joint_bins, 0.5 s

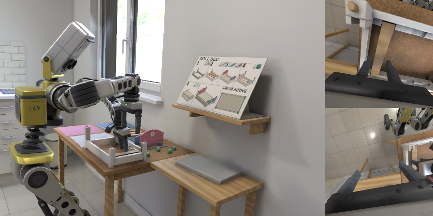R joints 46 107 -29 131 -69 95 -149, 261 -377 247, 0 0 -100, 0 100 0, 110. L joints 89 -17 -104 80 -99 78 -80, 349 -166 73, 17 0 -98, 0 100 0, 40. Torso joints 363. Base. Camera -316 -1362 547, 60 78 -18, 80 -60 6

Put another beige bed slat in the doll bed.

128 127 129 128 128 129 128 255 160 152 161 145 154 155 114 92 128 128 128 128
